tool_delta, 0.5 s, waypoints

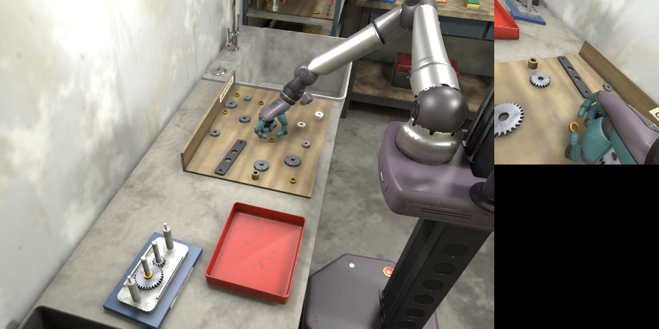R 93 816 1010, 4 98 -17, -98 0 -21, 18, tips 17 24 106, 17 70 108, 6 44 74, -10 40 66, -21 39 59. Base. Camera 1697, 1 68 73, 100 -1 0

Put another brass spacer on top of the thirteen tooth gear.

R497500516500500500501t500500500i500500500m500500500r500500500l500500500 B500500500
